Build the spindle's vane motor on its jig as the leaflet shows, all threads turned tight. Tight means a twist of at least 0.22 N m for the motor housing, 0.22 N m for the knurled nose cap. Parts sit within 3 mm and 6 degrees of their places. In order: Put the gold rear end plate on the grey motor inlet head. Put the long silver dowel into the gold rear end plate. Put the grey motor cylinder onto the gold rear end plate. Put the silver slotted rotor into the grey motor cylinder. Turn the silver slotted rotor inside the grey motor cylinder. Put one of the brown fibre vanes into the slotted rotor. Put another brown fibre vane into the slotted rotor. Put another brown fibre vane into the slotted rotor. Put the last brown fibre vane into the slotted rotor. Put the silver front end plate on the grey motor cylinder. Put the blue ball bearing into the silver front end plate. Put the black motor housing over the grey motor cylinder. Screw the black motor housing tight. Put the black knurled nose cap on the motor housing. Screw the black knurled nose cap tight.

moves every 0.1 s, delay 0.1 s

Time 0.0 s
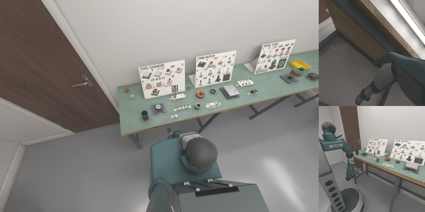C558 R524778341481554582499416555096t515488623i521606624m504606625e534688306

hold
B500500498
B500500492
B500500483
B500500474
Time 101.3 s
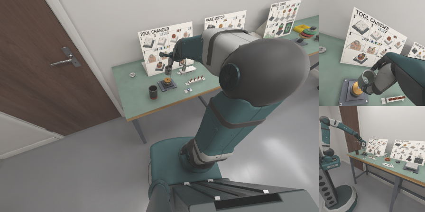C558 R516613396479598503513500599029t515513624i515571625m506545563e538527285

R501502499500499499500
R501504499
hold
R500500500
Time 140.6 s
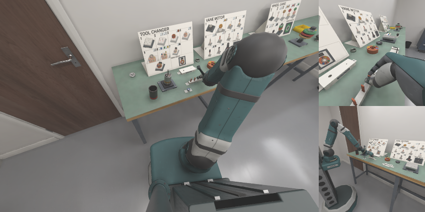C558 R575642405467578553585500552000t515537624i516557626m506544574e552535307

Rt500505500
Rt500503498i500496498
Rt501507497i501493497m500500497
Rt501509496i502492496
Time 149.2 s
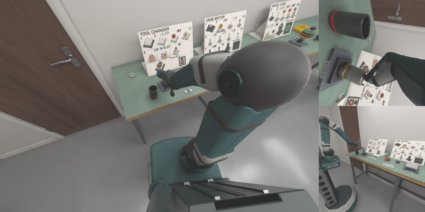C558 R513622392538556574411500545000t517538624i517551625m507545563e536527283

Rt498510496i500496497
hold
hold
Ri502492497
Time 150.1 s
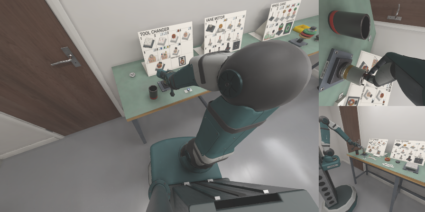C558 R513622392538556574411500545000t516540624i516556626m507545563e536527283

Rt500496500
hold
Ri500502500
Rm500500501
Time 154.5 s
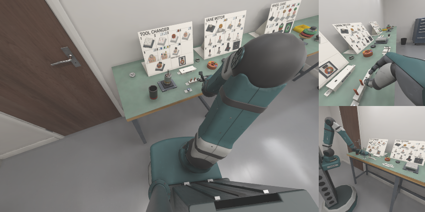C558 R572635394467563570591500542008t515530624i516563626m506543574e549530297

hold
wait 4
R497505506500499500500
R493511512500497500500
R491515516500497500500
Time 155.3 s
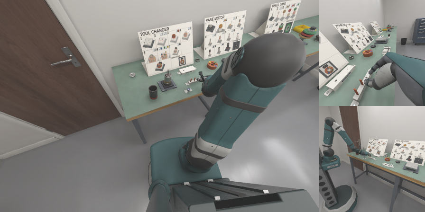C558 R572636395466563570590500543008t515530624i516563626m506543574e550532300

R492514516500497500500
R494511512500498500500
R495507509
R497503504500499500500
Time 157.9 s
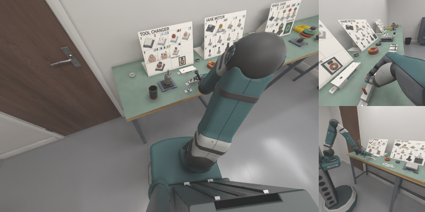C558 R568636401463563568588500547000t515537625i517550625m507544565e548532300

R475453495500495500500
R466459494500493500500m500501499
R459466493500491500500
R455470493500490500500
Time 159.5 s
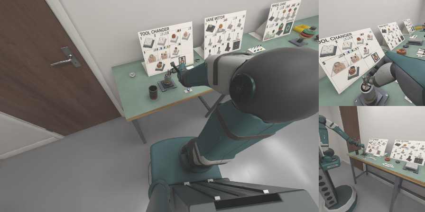C558 R520616393442563551566500575000t515537625i517550625m506545563e539526278

hold
Rt502511497
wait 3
R500501499499502504500
R499502499499504507500
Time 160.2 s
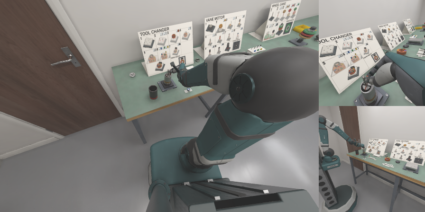C558 R520616393441563551566500575000t515537625i517550625m506545563e539526278

R499503499499505509500
R499503499499505509500
hold
R500501499
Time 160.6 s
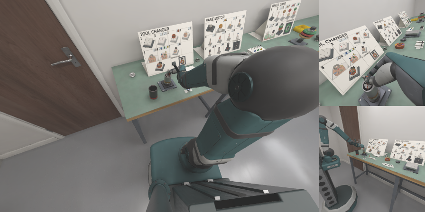C558 R520617393438556555570510570000t515537625i517550625m507545563e539526279

R500503500
R500504500
R500505500
R500505500
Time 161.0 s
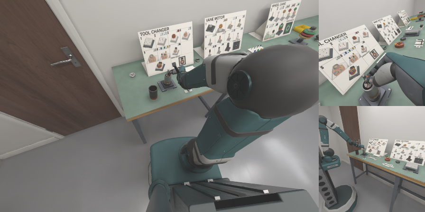C558 R520618392438556555570510570000t515537625i517550625m506545563e539526280

Rt503511496i500497498
hold
hold
hold
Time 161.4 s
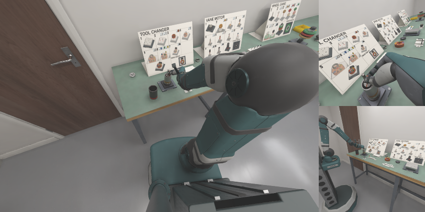C558 R520619393438556555570510570000t516537624i517550625m507545563e539526281

hold
R500502500499499499500
R499505501497498497500
R498506502496498497500
R498505502497498497500
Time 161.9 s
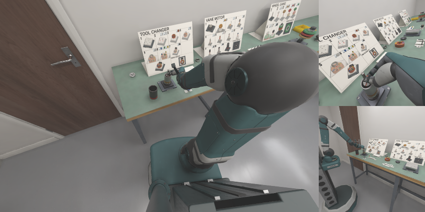C558 R519621393438560551569510571000t516537624i517550625m507545563e539526282

R499503501
R500501500499499499500
hold
hold
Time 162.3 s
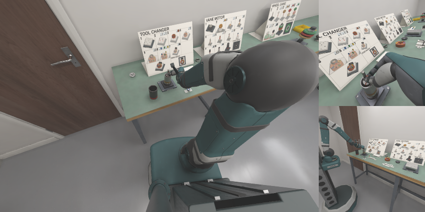C558 R519622393439562550568510572000t516537624i517550625m506545563e539526283

Rt502508498i500498499
Rt501503499i500499500
Rt500499500i500501500
Rt500497500i499503501
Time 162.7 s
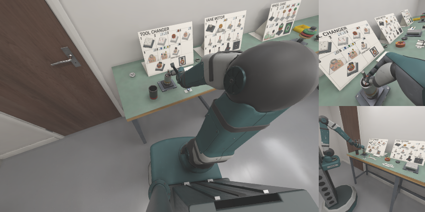C558 R519622393439562550568510572000t516536625i517551625m507545563e539526283

Rt500495500i499505501
Rt500492499i498515500m500499505
Rt500494500i499512500m500500506
Rt500501500i499507499m500500506
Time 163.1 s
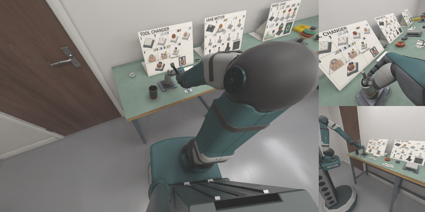C558 R519622393439562550568510572009t515528624i516560626m507545567e539526283

Rt500504500i500502500m500501503
Rm500500502
Rm500500502
hold
Rm500500502
Ri499501500
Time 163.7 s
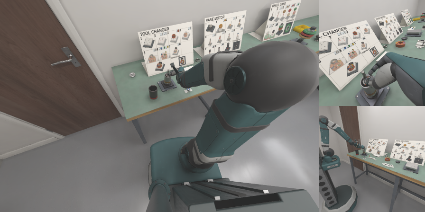C558 R519622393439562550569510572006t515532624i516561625m507545572e539526283

R500498501t500498500i499503500m500499501
R500488501500500500500i499504500m500499501
R504477500500501500500
R519474497501504499500i500501500m500499501
R536479496501507498500i500499500
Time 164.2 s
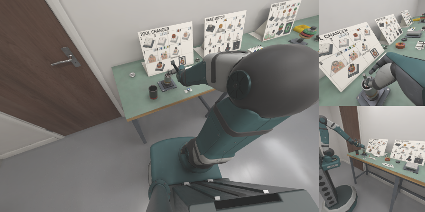C558 R520617393439562550569510572008t515530624i515564625m507544573e539526279

R548492495502510498500
R553502495502511497500
R554511495502511497500
R554516495501511497500
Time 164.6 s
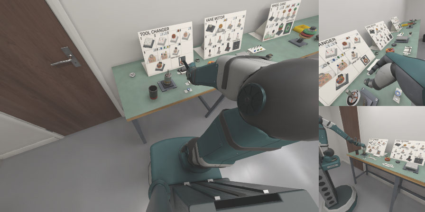C558 R540613391449562560579506562008t515530624i515563625m507543574e540525273

R552522495501511497500
R550527495501510497500
R542536496501509497500
R532542498501506498500
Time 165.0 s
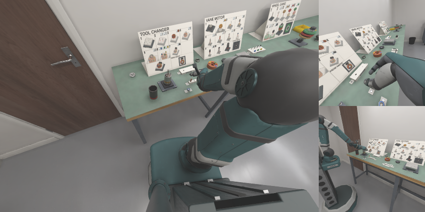C558 R560622390460563567587502550008t515530624i515563625m507543574e543526283

R517534503
R505521506500500499500
R500509504
hold
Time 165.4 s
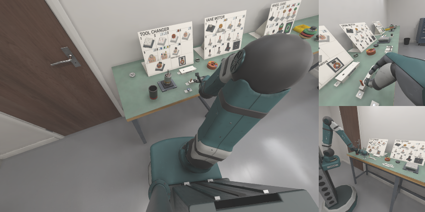C558 R565634391463563568588500547008t515530624i515563625m507543574e547529295

hold
R500500500
hold
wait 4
R497506506500499500500
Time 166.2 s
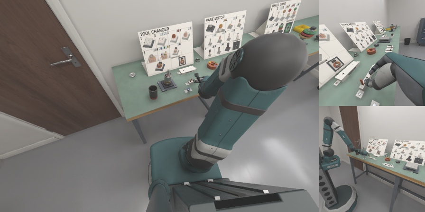C558 R565635391464563568588500547008t515530624i515563625m507543574e547529295

R494511512500498500500
R491515516500497500500
R491514515500497500500
R493511512
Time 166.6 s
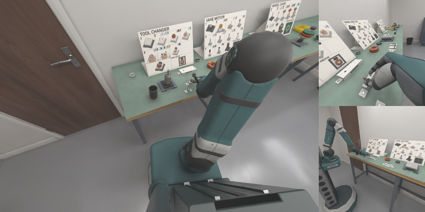C558 R562639396461563567587500550008t515530624i515563625m507543574e548532301

R495508508500499500500
hold
hold
hold
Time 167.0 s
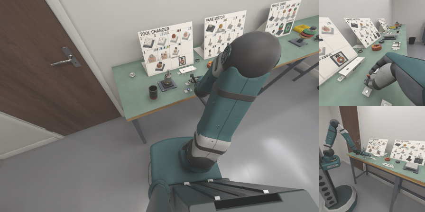C558 R561642399460563567586500551008t515530624i515563625m507543574e548534306

Rt500504500i501495500
R500500501500500500500
Rt500504500i501495500
Rt500504500i500495500
Rt500504500i500495500
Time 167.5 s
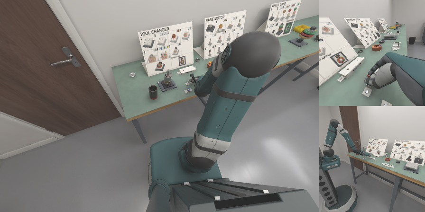C558 R561642399460563567586500551001t515534624i516558626m507543574e548534306

Rt500504500i501495500
Rt500504500i501495500
Rt499501500
Rt500503498i500495498m500500499
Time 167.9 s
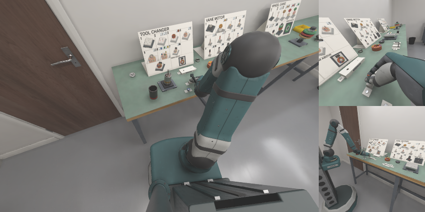C558 R561642399460563567586500551000t516538625i517554626m507543574e548534306

Rt500508497i501492497m500500497
Rt501510497i501492497
Rm500500497
Rm500500497
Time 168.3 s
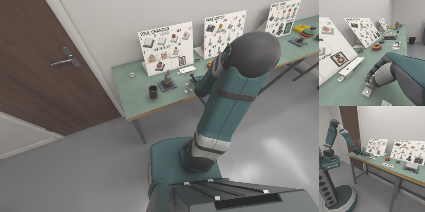C558 R561642399460563567586500551000t515539624i516552626m507543571e548534306

Ri502491497m500500497
Rm500500497
R500494500
R500483500m500500497
R496469499500499500500
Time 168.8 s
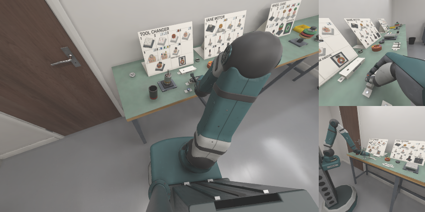C558 R561639399460563567586500551000t516539624i517552626m507543567e548533303

R491455499500498500500m500500497
R482450500500496500500
R473451500500494500500
R465456500500492500500m500501499
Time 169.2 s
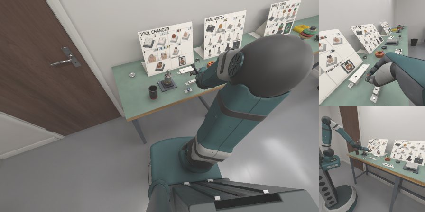C558 R556622399458563565584500555000t515539624i517552626m507544564e544528291

R458461499500491500500
R454466499500490500500
R450470500500489500500
R447476500500488500500
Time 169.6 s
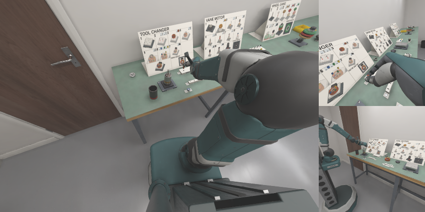C558 R539606398450563559576500565000t515539624i517552626m507544563e540526276

R444482500500488501500
R449495500500489501500
R459512499500491500500
R474526500500494500500t502508497
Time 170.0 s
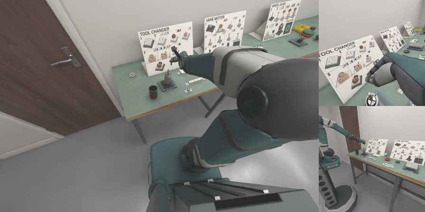C558 R517603398440563550564500577000t515539624i517552626m507544563e539525274

R487531500
R495529500
R498524499
R499517499
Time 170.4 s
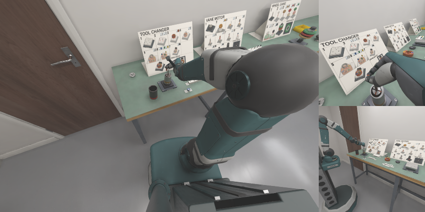C558 R513614398439563548562500579000t516539624i517552626m507544563e538526282

hold
hold
hold
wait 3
Rt503508498i500492497
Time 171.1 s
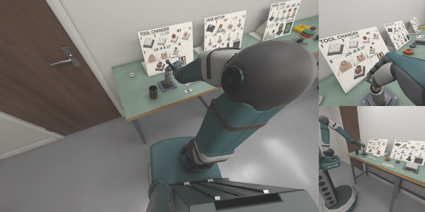C558 R513616398439563548562500579000t516539624i517552626m507544563e538527284

hold
hold
R502501498496501500500
R504502496492501500500
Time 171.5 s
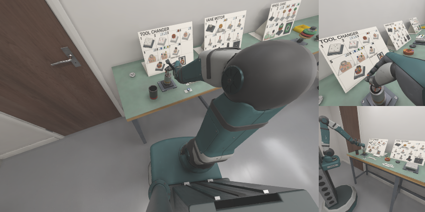C558 R513616398439563548562500578000t516539624i516552626m507544563e538526283

R503501497493501500500
R501501499
R500502500
R500504500
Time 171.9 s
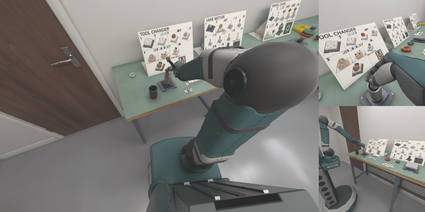C558 R514617396440567544563506577000t516539624i516552626m507544563e538526282

R500505500
R500505500
R500504500
hold
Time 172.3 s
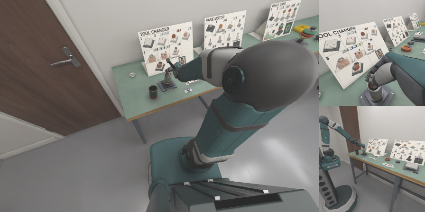C558 R514618397439566544563506577000t518539624i516552626m507544563e538527284

Rt499508497
hold
hold
R501506500
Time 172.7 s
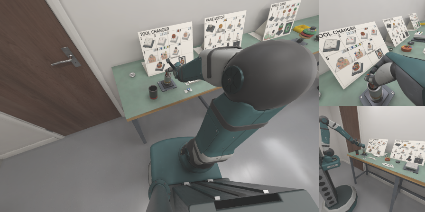C558 R514618397439566544563506577000t518539624i516552626m507544563e538527284

R501510500500500500500
R500511500501500501500
R500509500500500500500
R500505500496495492500
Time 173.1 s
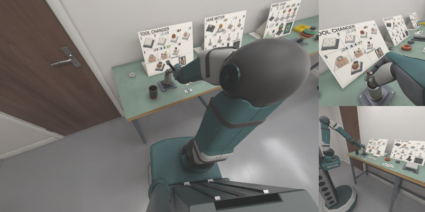C558 R514622396439566544563506577000t518539624i516552626m507544563e538527286

R499500502492489484500t498508497
R498497503490485480500
R498498503491483480500
R498498502493482480500
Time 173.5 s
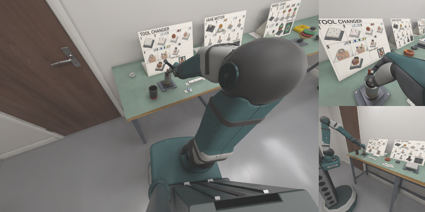C558 R514622397450582527551503586000t518539624i516552626m507544563e538527287

R497498501494481481500t497507498i502491497
R497499500495480482500
R497499500496479482500
R496500500497479483500
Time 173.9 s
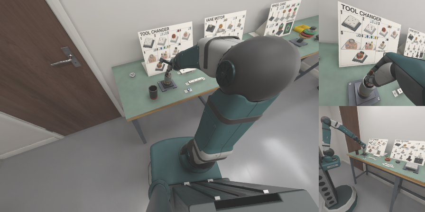C558 R514622396467594510529500596000t517539624i517552626m507544563e537527288

R496500500498478483500
R496500499499478483500
R496500498500478484500
R497500498502478485500
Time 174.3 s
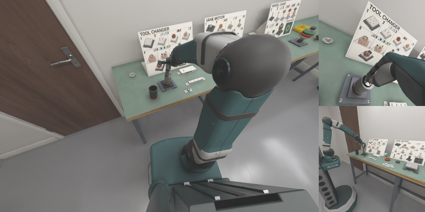C558 R514622396490599500497500600000t517539624i517552626m507544563e536528291

R497501498504477485500
R497501497505477485500
R497501497505478485500
R498501497505483488500
